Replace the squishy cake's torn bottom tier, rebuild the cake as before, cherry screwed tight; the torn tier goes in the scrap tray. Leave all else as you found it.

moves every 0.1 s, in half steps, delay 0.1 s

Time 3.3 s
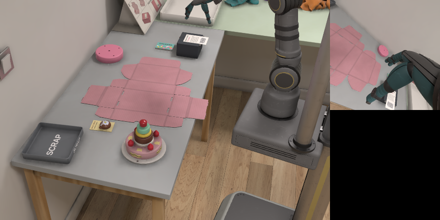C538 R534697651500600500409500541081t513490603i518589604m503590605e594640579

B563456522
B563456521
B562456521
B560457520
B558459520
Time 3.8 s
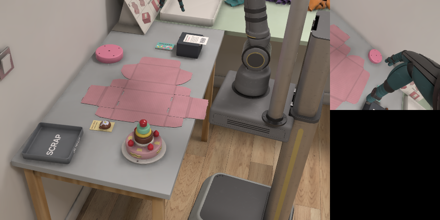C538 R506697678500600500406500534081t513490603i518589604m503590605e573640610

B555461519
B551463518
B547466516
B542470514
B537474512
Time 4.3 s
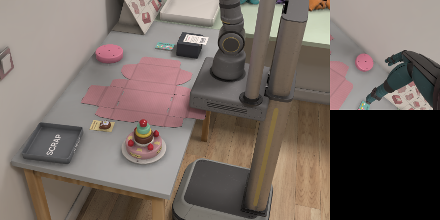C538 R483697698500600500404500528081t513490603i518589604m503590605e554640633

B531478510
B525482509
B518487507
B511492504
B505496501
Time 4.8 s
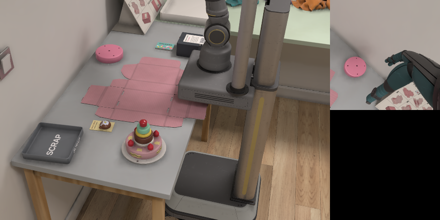C538 R470697708500600500403500525081t513490603i518589604m503590605e544640644

hold
hold
hold
hold
R500500478500494496500t500502501i500498501m500497500
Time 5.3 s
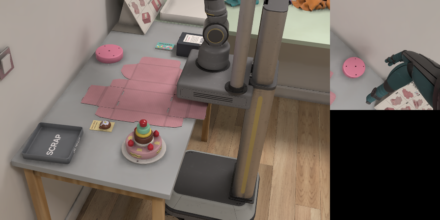C538 R469697708500600500403500525081t513490603i518589604m503590605e544640644

R504502449497488490500t500508501i500492501m500492500
R506502412497482484500t500511501i500489501m500488500
R508504389496478478500t500512500i500488500m500488500
R510508375496480478500t500512500i500489500m500488500
R510512370498484481500t500512500i500489500m500488500
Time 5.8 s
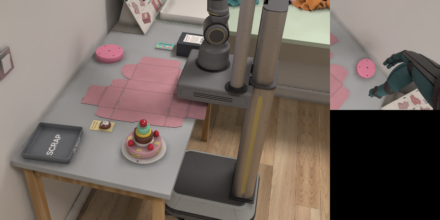C538 R471698690512599499402512513059t513503604i518575605m503576605e553638642

R513518371497494490500t500505500i500497500m500498500
R514524373499504498500t501515499i500491499m500496499
R514528373499510503500t500504500i500497500m500496500
R512530374500512504500t500508499i500494499
R512530374500512504500t501517496i500487498m500491499
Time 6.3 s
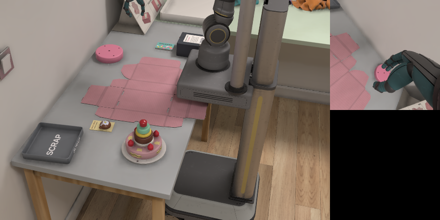C538 R474703661515599499402515514038t513515604i518565605m503567605e568639640

R513532376500514504500t500497500i500500501m500499500
R513532376500514504500i500503501
R513532376500514504500t499489502
R512530374500512504500
R512532374499512503500
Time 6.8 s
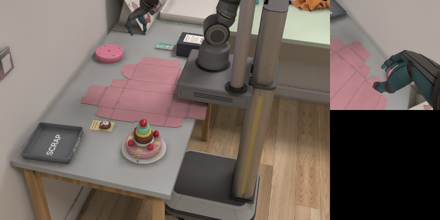C538 R477710632511599499404511524039t513514604i518565606m503566605e574640636

R512532374499512503500
R512532374499514503500
R512530374500514504500
R514532373500514504500
R513532376500512504500
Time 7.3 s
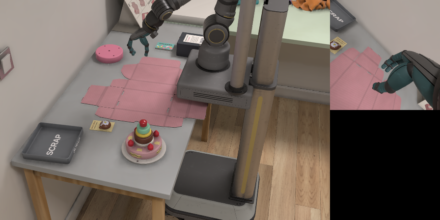C538 R480717604508600500406508534040t513513605i518565606m503566605e567639631

R512532374498512505500
R512530374498512505500
R512530374498514505500
R512530374499514503500e353532472
R512532374500512504500e366548445
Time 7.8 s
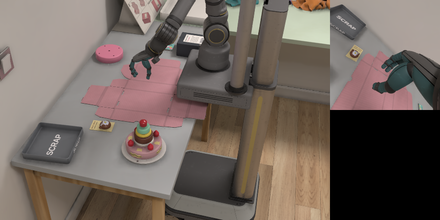C538 R483724575504600499410504543040t513513605i518565606m503566605e539641629

R514534373500512504500
R515534375500512504500
R515532379500512504500
R514530387500512504500
R512524410500510504500
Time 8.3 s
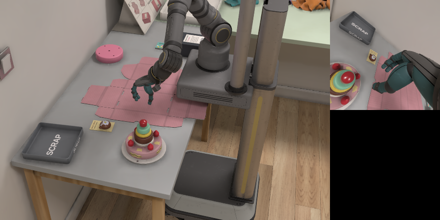C538 R486731547501600500414501551040t513513605i518565606m503566605e521656609

R507518437
R502508468
R499502489
R500498500498500501500
hold
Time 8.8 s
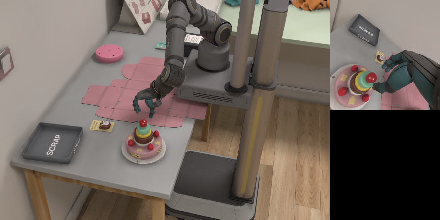C538 R487734538500600500416500554040t513513605i518565606m503566605e520662601

hold
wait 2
R497498504
R497496504
hold
hold
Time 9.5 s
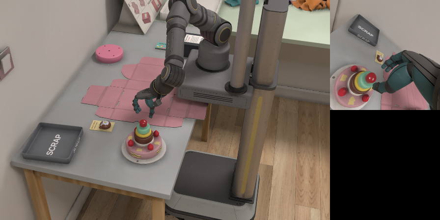C538 R487734539500600500416500554040t513513605i518565606m503566605e520662601

hold
R495518498
R491538495
R491554495
R496552500t500504500i500497500m500497500e485528487
R498538501t500510500i500491500m500492500
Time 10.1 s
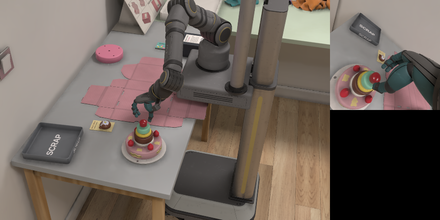C538 R486740538500600500416500554040t513513605i518565606m503566605e518666599

R499522503t500513500i500487500m500488500
R499510503t500506500i500494500m500494500
Rt500505499i500496499m500499500
Rt501511496i500494497m500498498
Rt502518494i499489496m500495498
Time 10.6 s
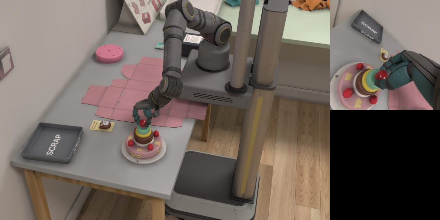C538 R486745538500600500416500554023t513522605i518557606m503558605e517667598

Rt501514496i499491497m500496498
R499498503500492500500t501511497i499492498m500495499
R499496503500454500500
R499496503500410500500
R501496502500378500500t500511497m501496499
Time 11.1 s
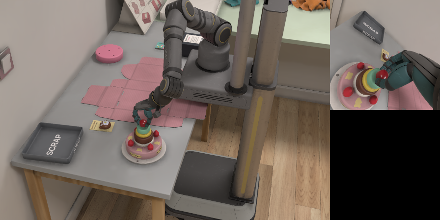C538 R486745538500600500409500540020t513524604i517555605m503557605e518663602

R501496502499366498500t500512497e497442590
R501496502499364498500t500515496i500491498
R501496502499372498500t500517495m500496498
R499496503498410501500t500518494i500490497m500495498
R498496501
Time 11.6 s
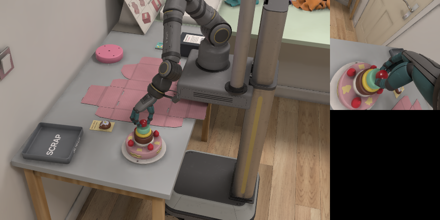C538 R486745538500600501416501446020t513523604i518555605m503557605e517654620

hold
hold
R496496500t500513496i499493498m500497499
Rt500505499i500498500m500499500
R493496499500500500500t500499500i500501500m500501500
R490498498t500499500i500501500m500502500
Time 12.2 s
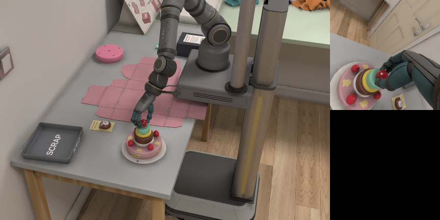C538 R486745538500600500423500437021t513522604i518555605m503557605e517654621

R487498500t500499500i500502500m500502500
R483498502t500500499i500503500m500503500
R472498507t499497499i500507500m500506500
R460498509t498496499i500507500
R453500499i500506500
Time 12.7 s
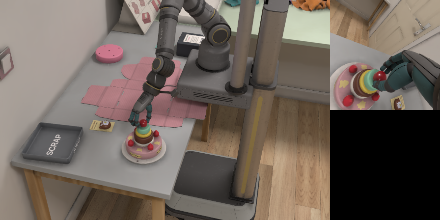C538 R483745538500600501423500436035t514513604i518560605m503561605e515655621

R456498483
R473498467t499504500i500502500
R493498459
R517498463t503505500
R537498475t505503501m500501501e503504483
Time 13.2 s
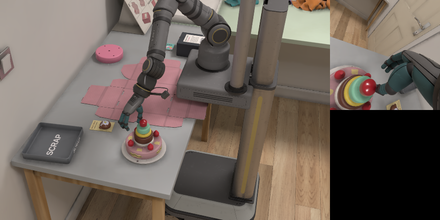C538 R476745533500600501423500436038t508514604i518564605m503564605e512659618

R547500497t507500501
R545502518t507495501
R527502538t504491502
R505500547t500490501
R481500543t497490501
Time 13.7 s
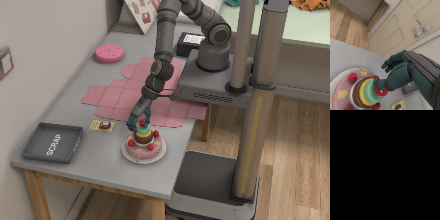C538 R484744534500600500423500436034t519518604i518565605m503565606e515656619

R463500529t494493500
R454500507t493497500
R458500487t494501500
R476498469t496505500
R496498460t499507500
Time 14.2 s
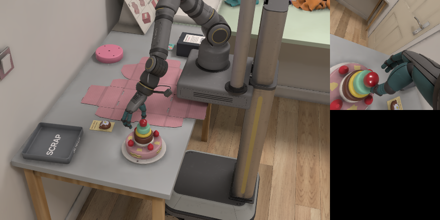C538 R477745537500600501423500437046t511506605i518565605m503565606e512658620

R519498462t501508500
R536498474t505506500
R547500495t508503500
R546500517t509496501
R534502541t507491501
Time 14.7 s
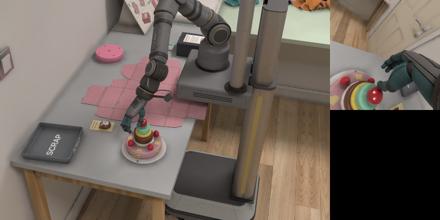C538 R481744531500600500423500436028t511524603i518565605m503565606e513658617

R516502552t502488501
R508500543t498488501e512482525
R506496526t495491501
R509496509t496497500
Rt497502500
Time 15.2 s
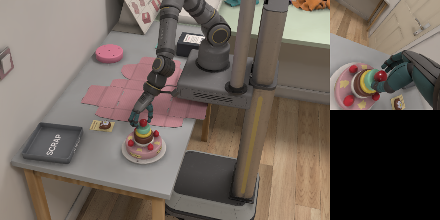C538 R485744538500600500423500437042t515511605i518565605m503565606e517654621

hold
Rt499503500
hold
R499498503
R494500501
R484502499
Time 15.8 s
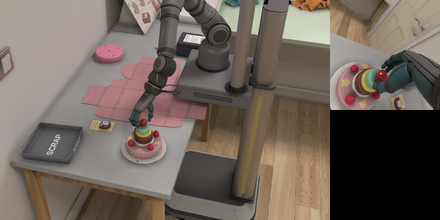C538 R486744538500600500423500437039t513513605i518565605m503565606e516654621

R470502503
R459500507
R455498500
R457498485t499504500
R475498468
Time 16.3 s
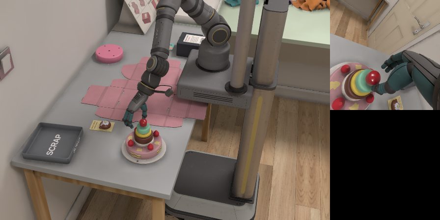C538 R478745537500600501423500437042t511510605i518565605m503565606e513657621

R495498458t501506500
R520498459t503506500
R540500467t506503500
R557500490
R559500516t505495500
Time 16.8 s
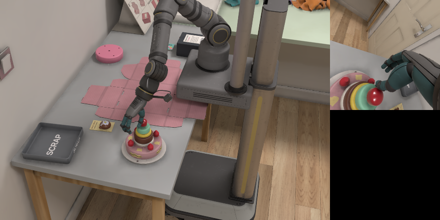C538 R482745530500600501423501436033t513519604i518565605m503565606e513659616

R536492542t501496500
R509488556500506500500t499497500e519470535
R493490546500536500500
R492494524499568498500
R498498505500592500500t499499500
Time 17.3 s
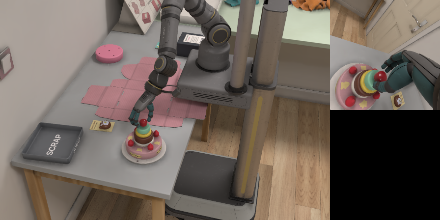C538 R485743538500600500412500452037t513515604i518565605m503565606e518654618

R500500500500600500500
R501500502500602500500
R499498503500604500500
R500498504500602500500
R501498502503596501500t500502500i500498500m500496499e495558436
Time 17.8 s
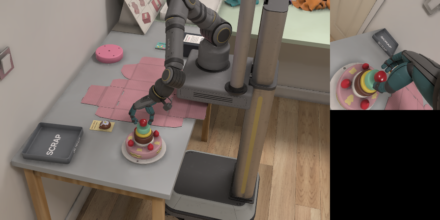C538 R485743538500600499404501528038t513514604i518565605m503565606e518661604

R501500502503566501500t500508500i500492500m500491499
R499502503t500512500i500488500m500488500
R500502504500508500500t500501500i500498500m501500500
R500502504t500505499i500498499m501499499
Rt501509497i499496498m501499498
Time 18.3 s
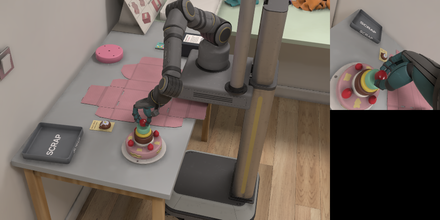C538 R486744538500600500416500555026t513520604i518558605m504559605e518667598

Rt501514497i499492498m500495499
hold
hold
hold
R499498503500452500500
R499498503500404500500
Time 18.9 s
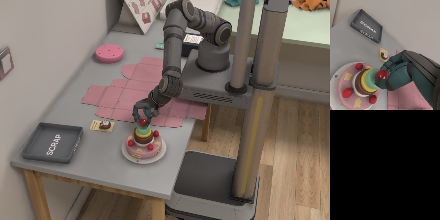C538 R486744538500600500413500550021t513523604i517556605m503557605e518666599

R499498503498366501500t500509498i500495499e501432589
R499498503500360500500t500511497i500494499
R499500503500358500500t500512497
R500500504500360500500
R500500504499368498500e466498586
